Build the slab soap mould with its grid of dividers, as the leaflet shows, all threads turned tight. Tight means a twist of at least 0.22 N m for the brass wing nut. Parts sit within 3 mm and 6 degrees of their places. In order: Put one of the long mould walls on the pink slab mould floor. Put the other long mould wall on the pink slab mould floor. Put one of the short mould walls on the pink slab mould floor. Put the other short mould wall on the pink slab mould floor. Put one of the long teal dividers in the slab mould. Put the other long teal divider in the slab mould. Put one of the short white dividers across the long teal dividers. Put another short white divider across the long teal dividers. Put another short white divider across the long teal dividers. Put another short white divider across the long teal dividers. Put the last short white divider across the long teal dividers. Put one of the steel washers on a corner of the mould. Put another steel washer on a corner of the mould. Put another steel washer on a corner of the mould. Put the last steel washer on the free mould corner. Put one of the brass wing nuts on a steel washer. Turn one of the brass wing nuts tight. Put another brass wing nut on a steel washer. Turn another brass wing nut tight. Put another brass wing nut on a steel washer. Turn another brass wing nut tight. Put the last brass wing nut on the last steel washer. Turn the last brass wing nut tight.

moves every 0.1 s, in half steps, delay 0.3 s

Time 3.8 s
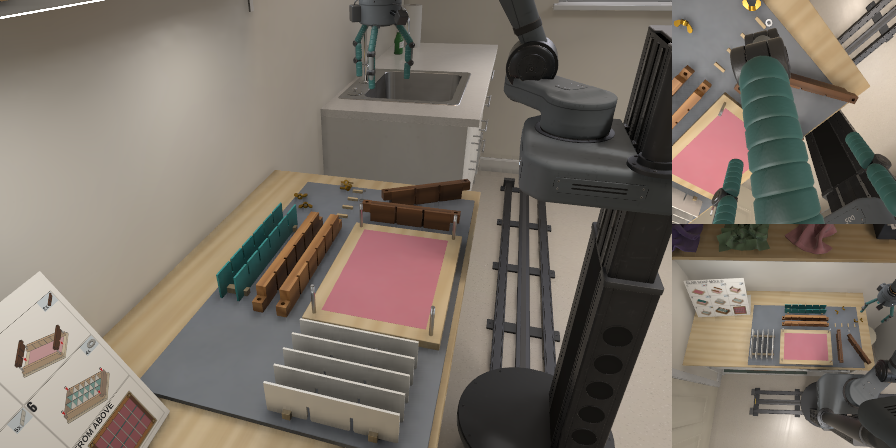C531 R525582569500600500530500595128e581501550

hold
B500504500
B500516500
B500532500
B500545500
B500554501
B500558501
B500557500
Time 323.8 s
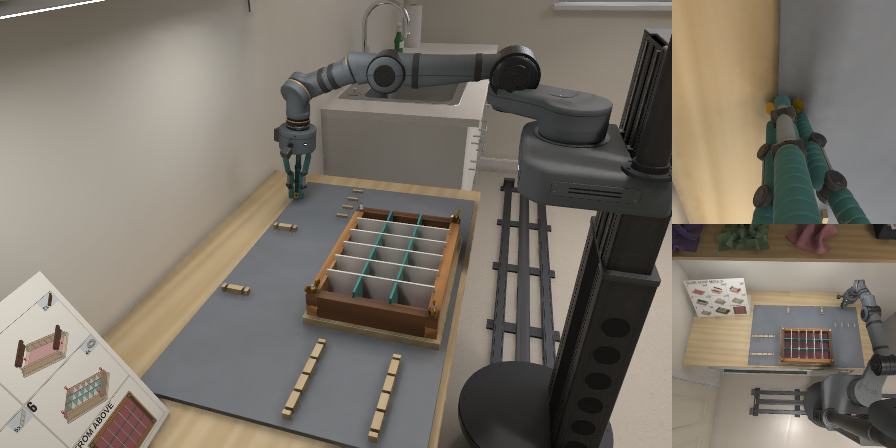C531 R467661572491600501588508546016e530573558

R500492500
R500484500
R500478500
R500474500
R500476500
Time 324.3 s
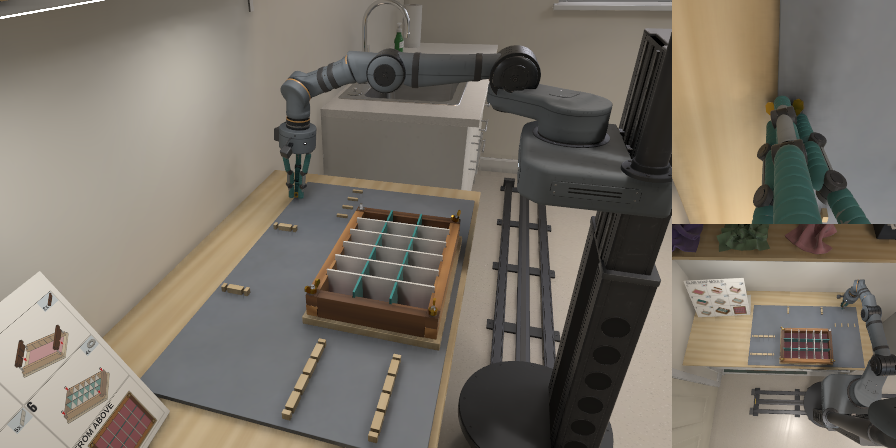C531 R467660572491600501588508546016e530572559

R502486499
R500494500
hold
hold
R509496474502476499500
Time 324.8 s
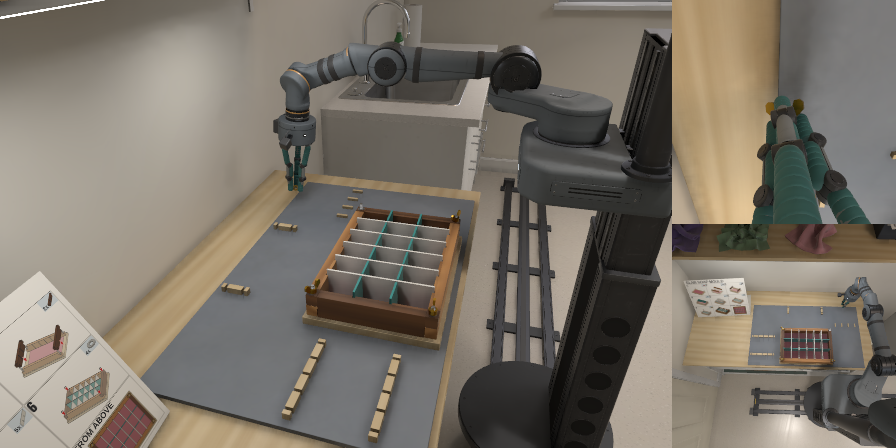C531 R467654572491600501588508546015e531569559

R519494449503450497500
R526496432505428495500
R526500432504414493500
R525504435502408493500
R522504440502406493500e502490472
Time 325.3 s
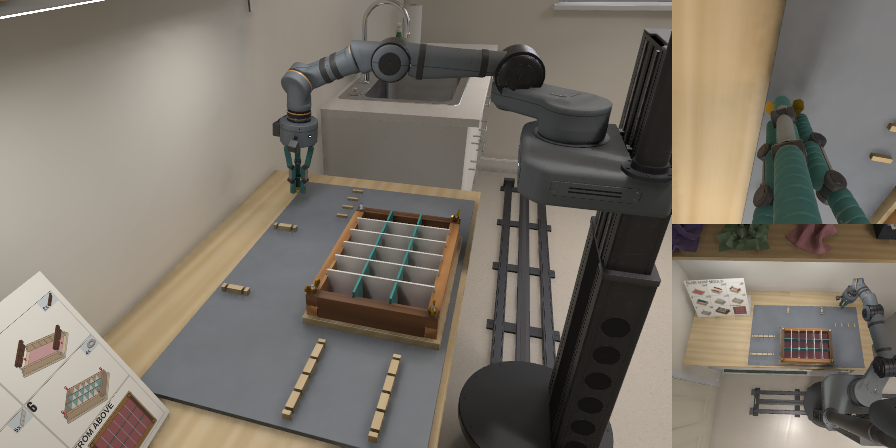C531 R471653563492600501568505573015e533565555

R521502444500406494500e499490473
R522504446500404494500e499490473
R522506446498404494500e497492474
R518500447498404494500e500488471
R524504445496406495500
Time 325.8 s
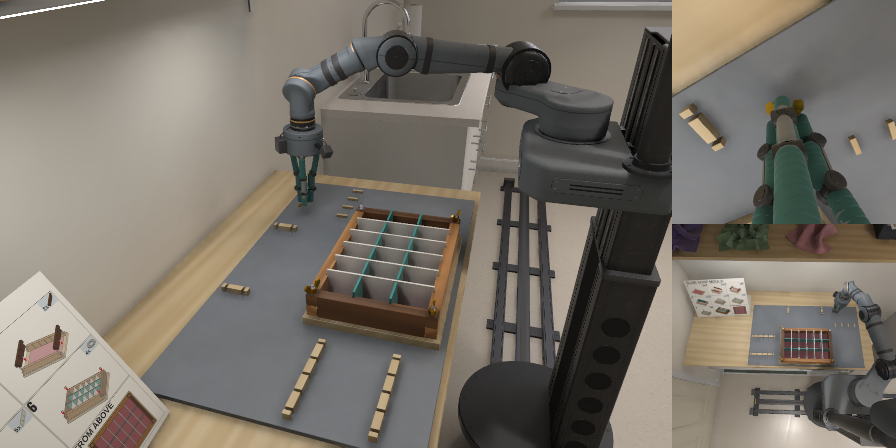C531 R477655547498600499488501599015e534561547

R519500443495406495500
R523504441495406495500
R522504440495408497500
R524502437493416498500
R522502440493430498500
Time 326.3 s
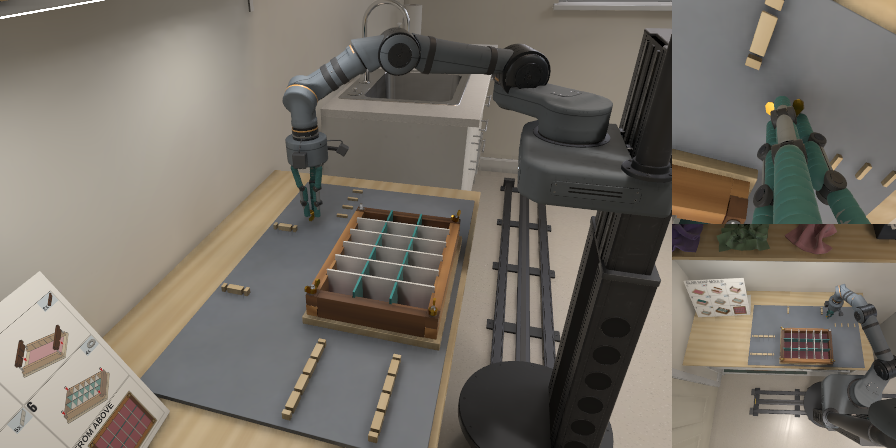C531 R483655532504600496415506553015e533558539

R518508453495448497500
R512512468498468499500e501510481
R506514484498486499500e502514493
R503514495
R500512500498500501500
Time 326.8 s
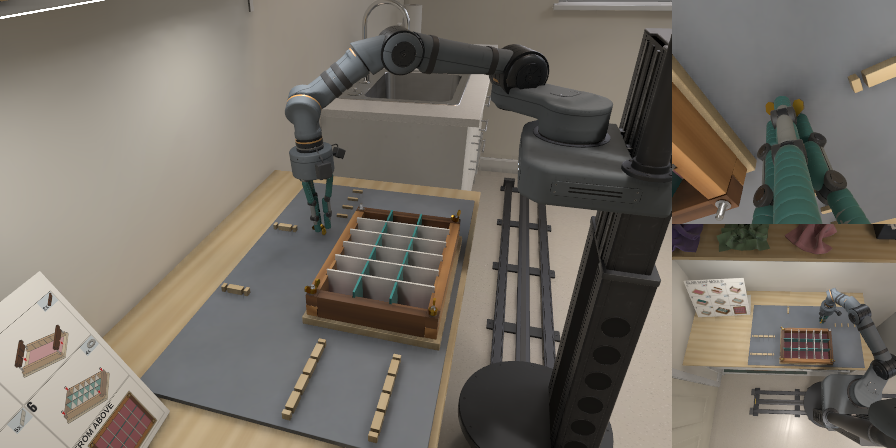C531 R488657518508600496400508498015e534557531

R498508501
hold
R500500500500500500513
hold
R500498500500500500516
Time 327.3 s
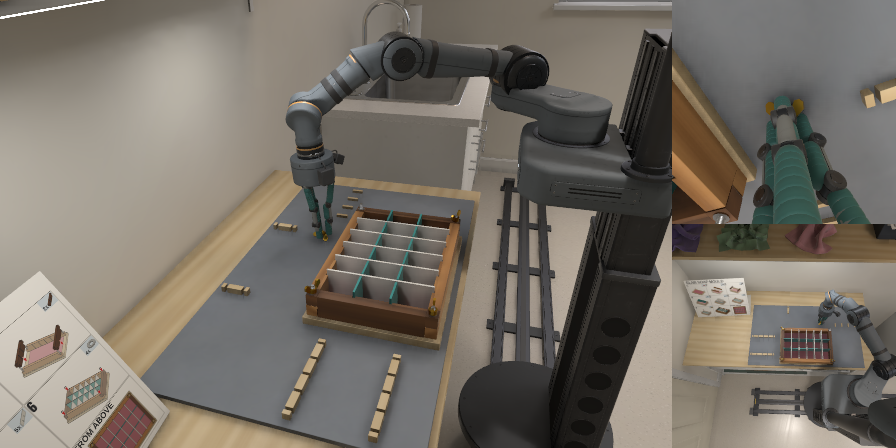C531 R488660518508600495400508495015e533559531

R500492500
R500488500500500500535
R500490500
hold
hold
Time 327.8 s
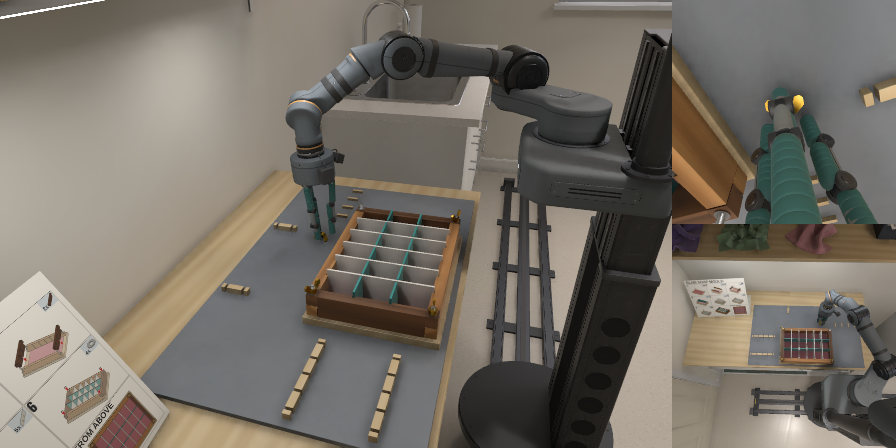C531 R488658518508600495400508495035e534558531

hold
hold
hold
R499500496504534501497
R496502493508568500500
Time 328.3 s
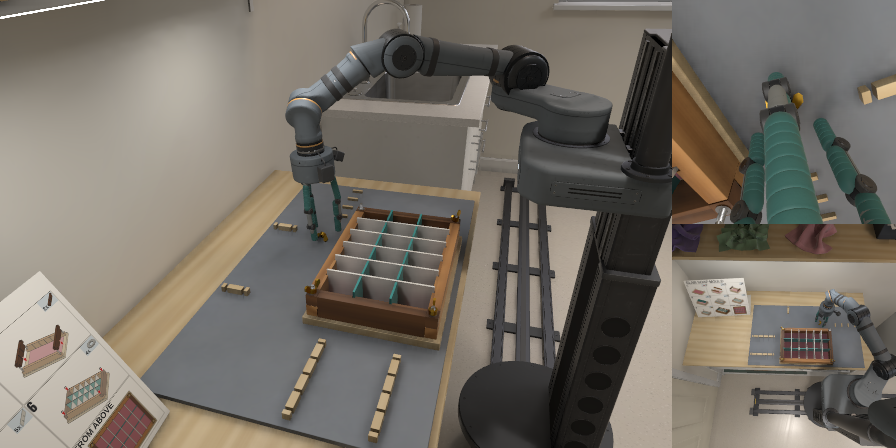C531 R488658518508600495400508495062e534557531

R495502491508582500500
R495504491508584500500e507512494
R496502493506586500500
R496502495507586502500
R496502495507586502500
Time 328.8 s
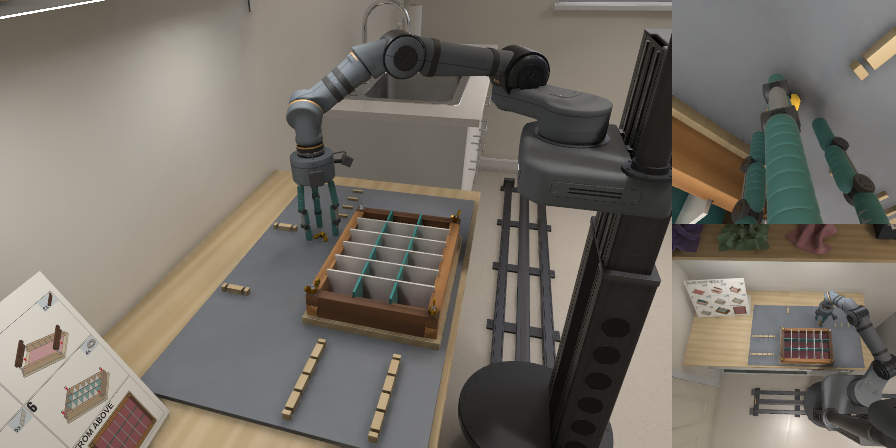C531 R487658516506600497413507549059e534558529

R496502493505586503500
R496502493505586503500
R498502492504586501500
R496502493503586503500e510514497
R494502493503584503500
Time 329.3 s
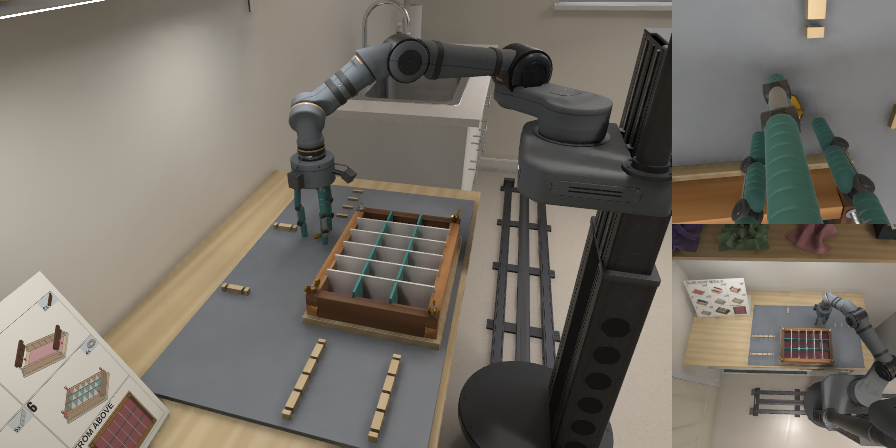C531 R486659514503600499476502597059e536560528

R498502492503572503500
R496504493501554502500
R496508495501530502500
R498512499
R500510500
